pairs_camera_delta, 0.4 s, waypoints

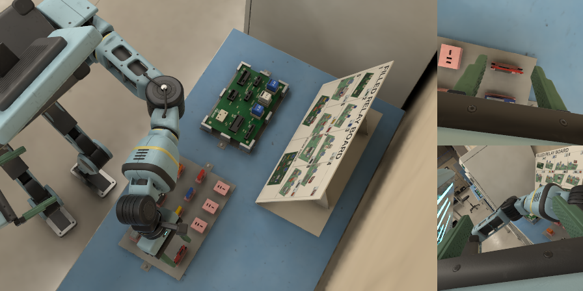R -379 63 1265, 81 -51 30, 54 84 -3, 110. L -101 265 1538, 41 57 72, -50 80 -35, 62. Base. Camera 1591, 0 -39 -92

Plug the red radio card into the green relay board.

R: position x=+0 y=+0 z=+0 | L: position x=+0 y=+8 z=+24 rotation rx=-0.2 ry=+0.2 rz=-0.1 grip=-4 | base forward=+0 left=+0 turn_left=+0.0
